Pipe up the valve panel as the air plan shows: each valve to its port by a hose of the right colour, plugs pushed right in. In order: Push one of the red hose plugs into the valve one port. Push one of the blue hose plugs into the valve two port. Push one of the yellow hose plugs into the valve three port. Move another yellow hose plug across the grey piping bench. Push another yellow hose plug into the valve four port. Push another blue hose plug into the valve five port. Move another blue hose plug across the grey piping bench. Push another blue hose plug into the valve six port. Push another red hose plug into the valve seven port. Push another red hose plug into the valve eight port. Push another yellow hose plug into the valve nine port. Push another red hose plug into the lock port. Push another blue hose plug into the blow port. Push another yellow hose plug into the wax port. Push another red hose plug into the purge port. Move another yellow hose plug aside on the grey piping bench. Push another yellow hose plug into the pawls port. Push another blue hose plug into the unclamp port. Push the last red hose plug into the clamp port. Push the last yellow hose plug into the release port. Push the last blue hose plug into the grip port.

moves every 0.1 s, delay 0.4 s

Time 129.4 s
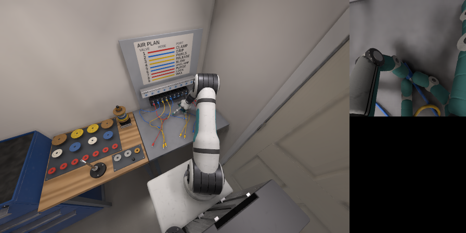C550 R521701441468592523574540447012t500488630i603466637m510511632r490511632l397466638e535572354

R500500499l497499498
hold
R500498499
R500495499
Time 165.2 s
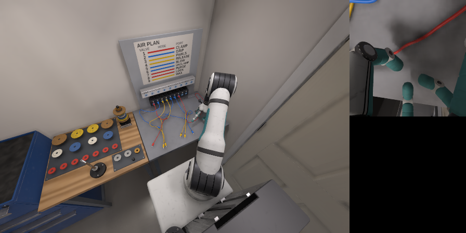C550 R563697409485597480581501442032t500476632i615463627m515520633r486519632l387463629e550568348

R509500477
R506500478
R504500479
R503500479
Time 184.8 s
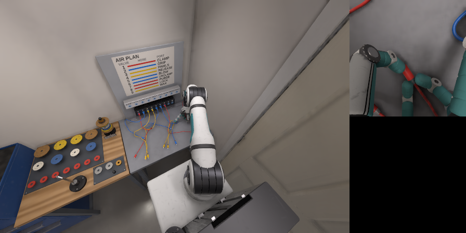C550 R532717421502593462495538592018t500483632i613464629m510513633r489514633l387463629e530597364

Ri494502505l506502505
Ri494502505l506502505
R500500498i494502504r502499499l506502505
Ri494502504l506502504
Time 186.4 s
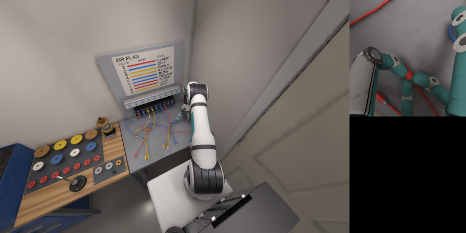C550 R532708421503592462495538592014t500486630i594469643m510512632r490512632l406470643e530591362

hold
R495497497500504502500t500501499i499501501m497499498r503498498l502500501
R490496495501510503500t500502499i497501502m497498498l503501502
R485495496501519505500i497501502m496497497r504497497l504501502
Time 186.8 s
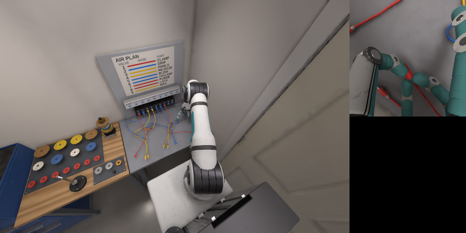C550 R532705421503592462495538592014t500486630i594469643m510512632r490512632l406470643e530588361

R481495496501526507500t500502500i497501501
R482495499500531508500i498501501m496498498r504498498
R484496501498534509500
R486497503497535509500i499500500l501500500
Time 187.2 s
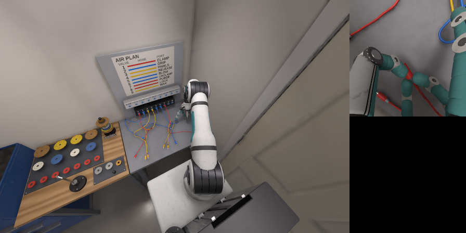C550 R528704420492593463508537592013t500487629i592470644m510511632r490511632l408470644e531586360

R486497504496535509500
R487497504494534509500
R488498505492534509500
R489498506491534509500
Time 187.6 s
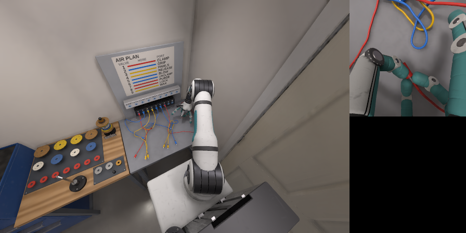C550 R519702421465589472547542577011t500488629i590471645m510510632r490511632l410471645e535583359

R490498505490534510500
R490498505489533510500
R489498506488532510500
R488498506487532510500
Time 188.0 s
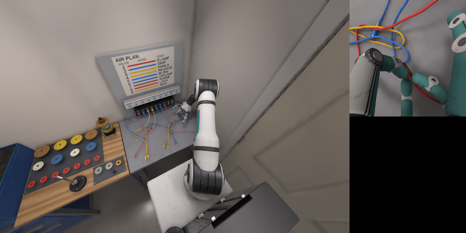C550 R514702424445582485570555545011t500489629i589471645m510510632r490511632l411471645e538582358

R489498506486531510500
R489498507486531510500
R488498508485530510500
R487498508484529511500
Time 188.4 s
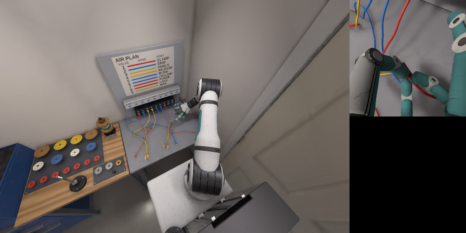C550 R508701428429570506569571490011t500489629i589471645m510510632r490511632l411471645e541581357

R486498509485529511500t500501500m496498498r504497498
R485498511485528511500
R484498513486525511500
R485499515490520509500r504498497
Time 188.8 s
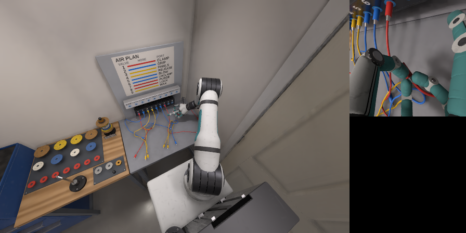C550 R503700432426563523547573450011t500488629i589471645m510510631r490511632l411471645e541580357

R488498516494514507500m495499497
R492498513497507504500t500501500m495498497r505497497
R495498508
R498498504
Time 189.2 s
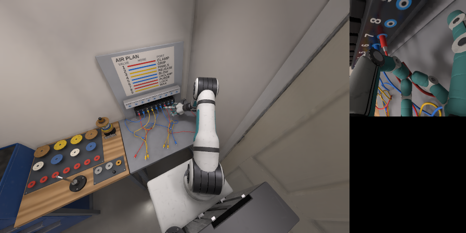C550 R497699439428557539508563423009t500489629i589471645m510509632r490510632l411471645e537579357

Rt500501500
hold
hold
R501499503499501502500t500501500
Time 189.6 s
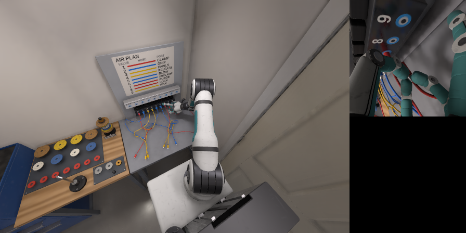C550 R494699445429555544498560420009t500490629i589471645m510509632r490510632l411471645e534581358

R501499508496502505500
R500499509495502506500
R499498508496502505500
R498498507498502503500
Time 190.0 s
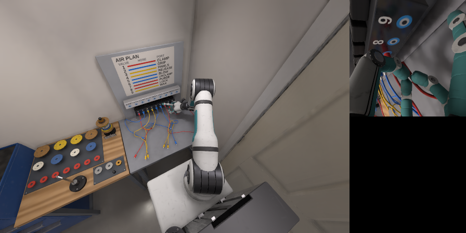C550 R494699445429555544497560420008t500491629i589471645m510509632r490510632l411471645e534582359

R497499507
R496499506
R497498505
R498497502
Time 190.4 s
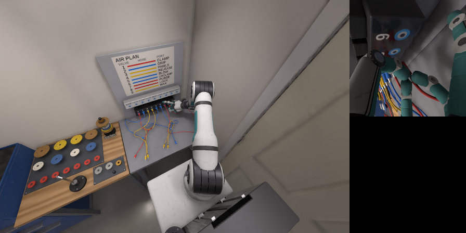C550 R493699449426552543490554417008t500491629i589471645m510509632r490510632l411471645e535586360

R499495501
R499493502
R499493502r505497497
hold
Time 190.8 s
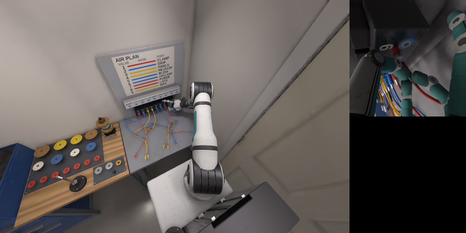C550 R492699452426552543490554417008t500491629i589471645m510509632r490510632l411471645e534587360

Rm494497497
hold
hold
hold
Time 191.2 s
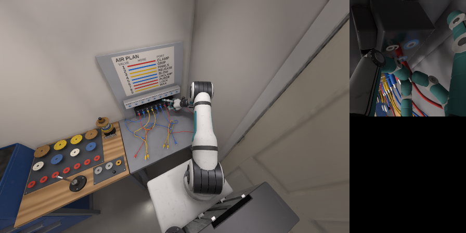C550 R492697452426552543490554417008t500491629i589471645m511509632r491509632l411471645e534586360

Rr505497497
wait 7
Rt500503498i501500500m493495495r506495495l499500500
Rm492495495r507495495
R498497503t500503498
R497497505i499500500l501500500
R497497507m492494494r507494494
R496497508
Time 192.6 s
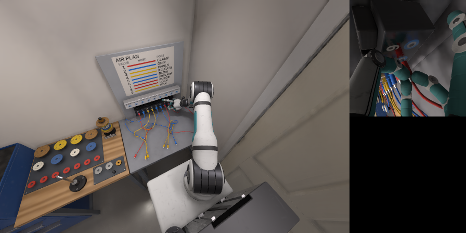C550 R492697452426552543490554417007t500492628i590471645m510509632r491509632l410471645e534586360

R495498507t500501500
R496497507
R497497508
Rr508494495
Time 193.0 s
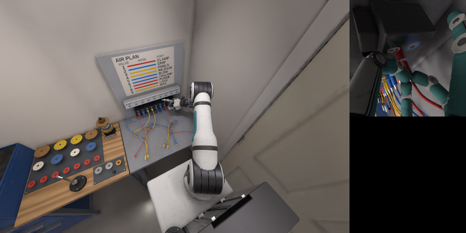C550 R491697454426552543490554417005t500494627i589471645m510509632r490509632l411471645e533587361

hold
hold
R498497503t500498502m494495496r507495496
R500497499t500497503m494496497r507496497
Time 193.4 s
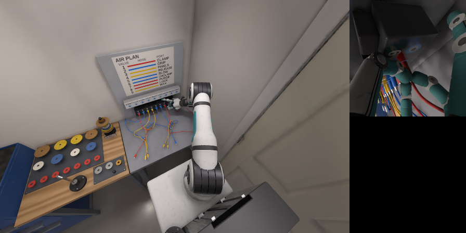C550 R491697455426552542490554416005t500496626i589471645m510509632r490509632l411471645e533588362

R501498497t500497503m494497497r506497497
R502498495m495497498
R503498494r505498498
R504498492t500498502i501500500l499500500
R504498492i502499499l498500499
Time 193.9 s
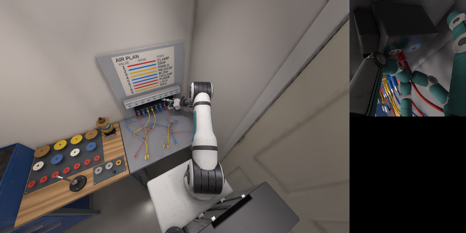C550 R491697454426552543490554417005t500494627i589471645m510508632r490508633l411471645e534587361

R503498494t500500501i503499499m495499498l497499499
Ri504499498l496499498
R502499496i504499498l496499498
Ri503499498r504500498
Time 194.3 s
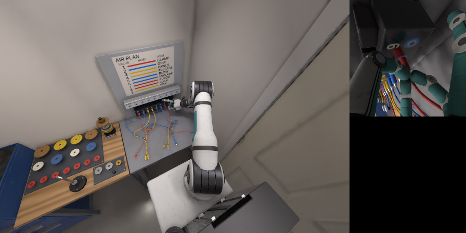C550 R492697451426552543490555417004t500492630i590471644m509506633r492507632l410471644e534585360

Ri503499499l497499499
Ri502499499l498499499
R503498495t500496501i505498497m499503499r501503500l495498497
R505497493t500489502i512496492m503509500r497509500l488496492
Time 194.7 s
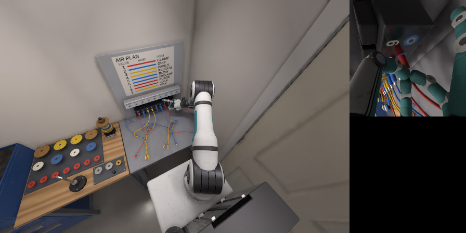C550 R493697450426552543490555417003t500492631i594469642m508506633r492506632l406469642e535585359

R507496490t500485502i513496491m506513500r494513501l487496491
R508495488t500488501i512496490m506512501l489497491
R509493485i507498494m505509500
R510492480500499499500m502504500r498503500l496499496
R511490471502494496500m500501500l496499496
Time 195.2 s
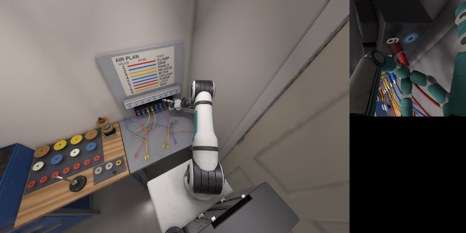C550 R494696449426552543490555417013t500485632i604466637m509510632r491511632l396466637e535583359

R510488463504488492500l496498496
R505489459508480487500
R499491457511473485500
R495494459513469484500l496499496
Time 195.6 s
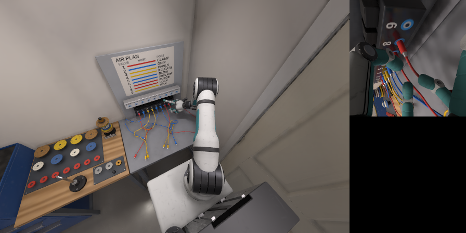C550 R497694443426552543490555417032t500476633i613463629m515520632r486519633l392465633e537578356

R494496462514467484500
R494497464515465486500
R495498466515463487500l497499498
R496500467514462487500
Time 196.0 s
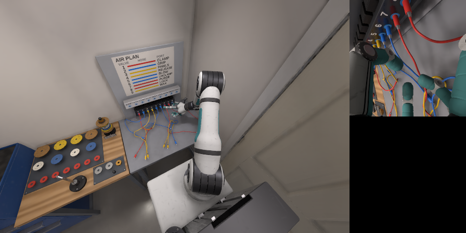C550 R499689423427563526529564429033t500476633i613463629m514520632r486520633l390464632e537565349

R495501468513462488500
R496502468513461490500
R496503469512460491500
R496504469510460491500
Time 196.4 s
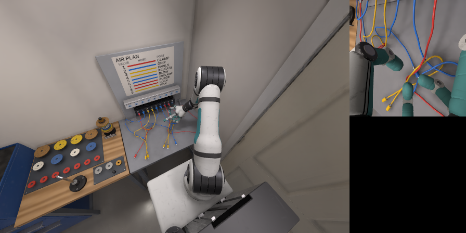C550 R496689407434575504571564472033t500476633i613463629m514520632r486520633l389464631e533559344

R496506468509460492500
R496506468507460494500
R497508467505460494500
R497510466504460495500
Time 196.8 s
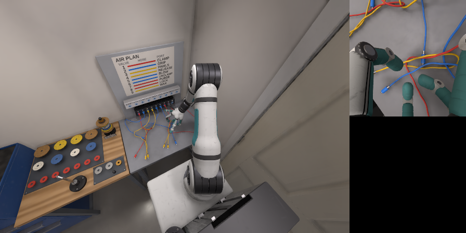C550 R495691393451586484580552531033t500476633i613463629m514520632r486520633l388464629e526555341

R496511465502462496500
R496513466499466496500
R497515468497472497500
R498515478497482498500
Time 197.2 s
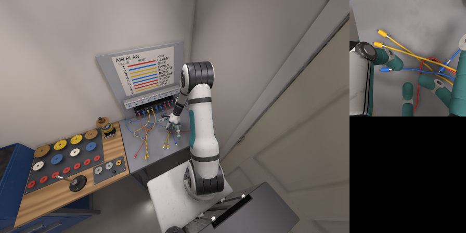C550 R494695378474592470549539578033t500476633i613463629m514520632r486520633l388463629e518554339

R500513489498492499500
R501507496
R501501499500500500500
hold
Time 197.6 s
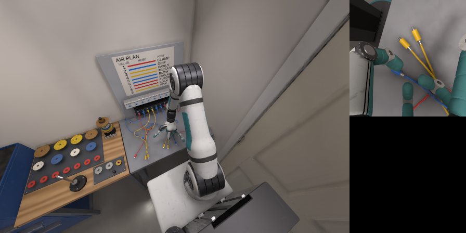C550 R492701364495592461509539592033t500476633i613463629m514520632r486520633l388463629e510556339

hold
hold
hold
R502500500
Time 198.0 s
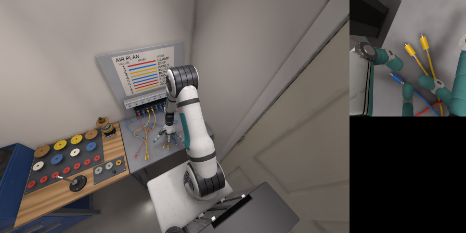C550 R492704362498592460506540591033t500476633i613463629m514520632r486520633l388463629e509557340

hold
hold
R501499500
hold
hold
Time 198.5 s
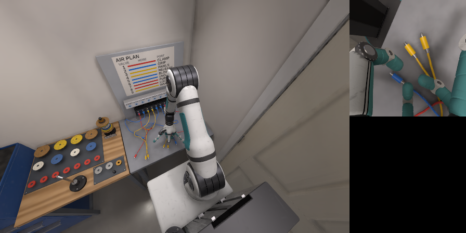C550 R492704362498592460506540591033t500476633i613463629m514520632r486520633l388463629e509558340

R501502493500496500500t500498500m502502500r498502500
R501505487500490500500
R501508480500482500500t500498500
R500510475501474500500
R500510474502471500500
R501508476501472500500
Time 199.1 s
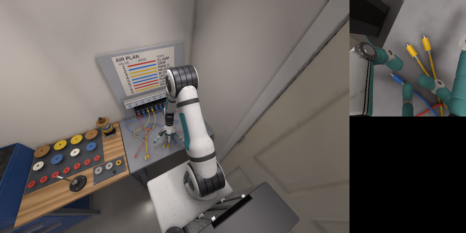C550 R493705359500592460499540592036t500474633i613463629m515521632r485521633l388463629e507558340

R501508480500477500500
R501508484499483500500
R501509491499489500500
R501510496499495500500
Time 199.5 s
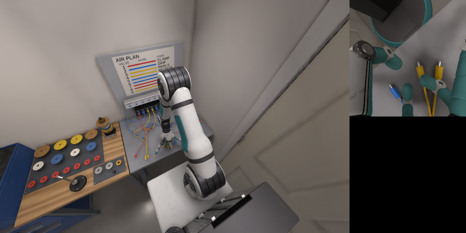C550 R493710350515592464466539586038t500473633i613463629m516522632r484522633l388463629e502558338

R501507499
R501504500
R500501503500507500500
R499500507500513500500
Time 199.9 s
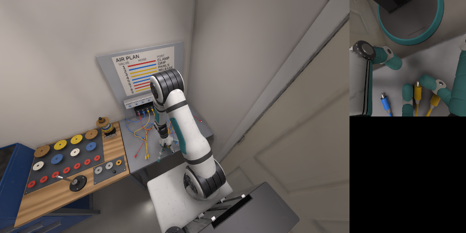C550 R493714345523592467447540575038t500473633i613463629m516522632r484522633l388463629e495560337

R498500509500515501500m499500500
R498499509500516501500
R498499509500516500500
R498500509500516500500
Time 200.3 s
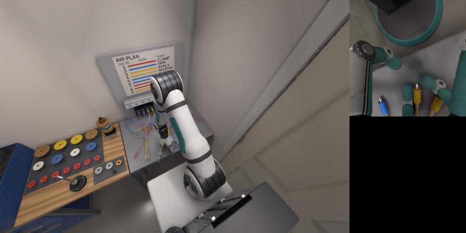C550 R493715346521592465453540578038t500473633i613463629m516522632r484522633l388463629e495562338

R498500508500516500500
R498499508500515500500
R498499509500515500500
R498500508500515500500
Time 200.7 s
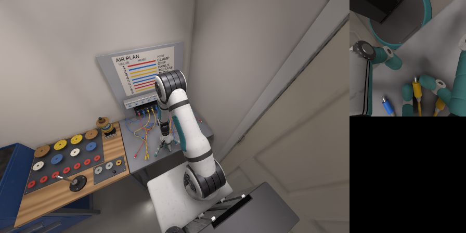C550 R490716350510592461476540588038t500473633i613463629m516521632r484522633l388463629e499563342

R500500504500509500500
R501501501
Rm500501501
hold
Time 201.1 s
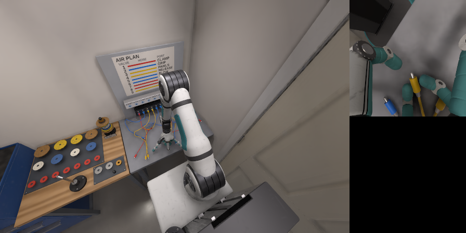C550 R489716354501592460497540592038t500473633i613463629m516521632r484522633l388463629e503564344

Rr501501500
hold
R501499499m501502501
R501493499r501501501
R501485500r500501501
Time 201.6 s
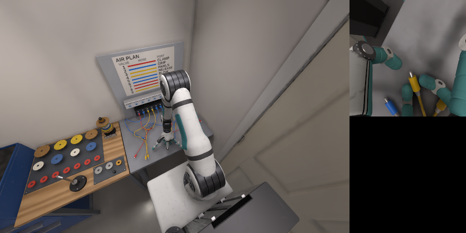C550 R489716355500592460499540592037t500473633i613463629m515521632r484521632l388463629e503564344

R503479507m500500499
R504478515
R505481519
R505486518
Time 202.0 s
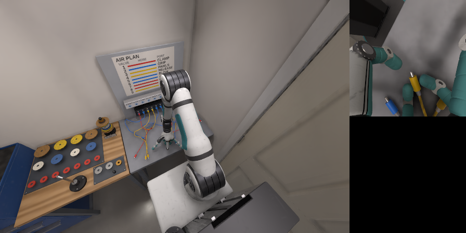C550 R489714354500592460499540592038t500473633i613463629m516522633r485522633l388463629e504562342

R503492510
hold
hold
hold
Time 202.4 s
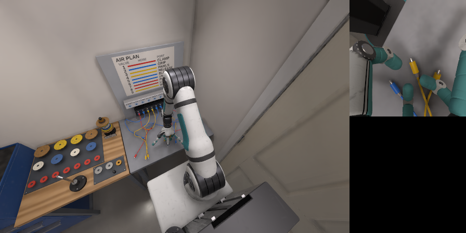C550 R490706360500592460499540592038t500473633i613463629m516522632r485522633l388463629e506559340

hold
R502505501500503500500
R502510502500506500500
R502513504501509501500
R501514505501512501500
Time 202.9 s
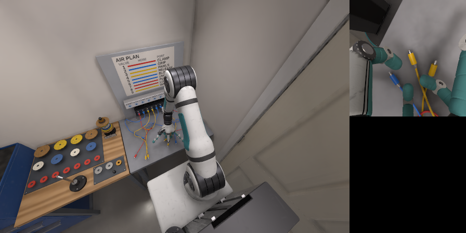C550 R491704363500592460499540592038t500473633i613463629m516522632r485522633l388463629e507558340

R501514504500511500500
R501512502500508500500
R501510500
R501507499501501500500
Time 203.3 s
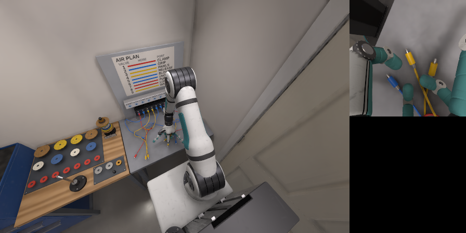C550 R491708364497592460507540591038t500473633i613463629m516522632r485522633l388463629e508561343

R501505499
R500503498m500500501
R499502494
R498502488m501502503
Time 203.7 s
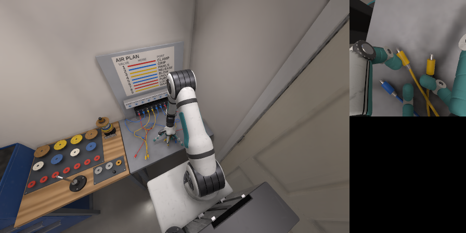C550 R491714365492592461518540590038t500473633i613463629m516522632r485522633l388463629e509565346

R497501485499500500500
R497501485m503503504
R499502490
R500503495m503503504
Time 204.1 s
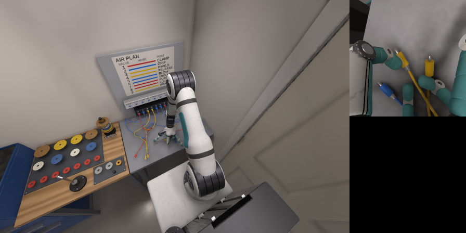C550 R490715364492592462518539590036t500473633i613463629m514520630r485522633l388463629e508565346

Rm503504504
hold
Rm504505504r499499499
hold
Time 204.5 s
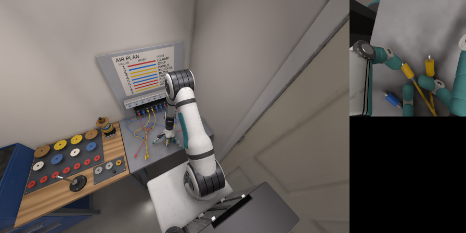C550 R489716360491592462519539590036t500473633i613463629m514520631r485522633l388463629e507564346

Rt500502500m502502503r501498500
Rt500505500m498498502r504496500
R500501498t500509500m496494501r505493500
Rt500510500m494492501r506491500
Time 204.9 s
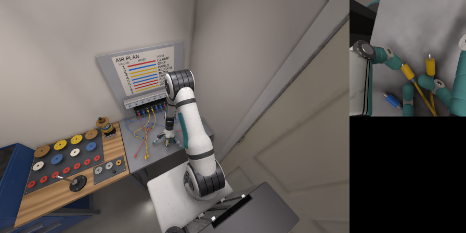C550 R489716360491592462519539590036t500473633i613463629m514520631r484522633l388463629e507564346

R501502498t500511500m494492501r506491500
Rt500502499i499500501m499499500r502498499l501500501
Rt500503498i496501504m497498498r504496497l505502504
R501501498t500503498i493502506m496498498r505496497l506502505
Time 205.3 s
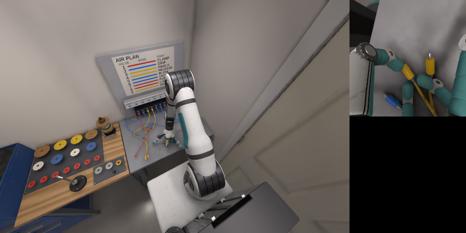C550 R489716360491592462519539590024t500480633i613463629m512515632r488517633l388463629e507565346

Ri493503506r505496497l506502505
Ri494502505l506502505
R501500499i494502505l506502505
R501497499i494502504l506502504
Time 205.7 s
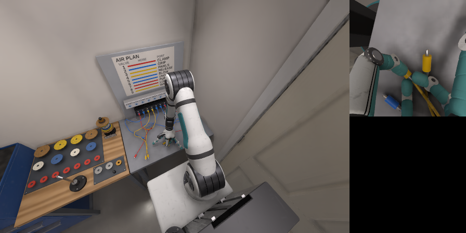C550 R489716360492592461518540590012t500487631i611464631m510509631r490512633l391464632e507565346

R501494499i497501502l506502504
R501491499r504497497l506502504
R501488499i499500500r504498498l503501502
R501485500i499500500l501500500
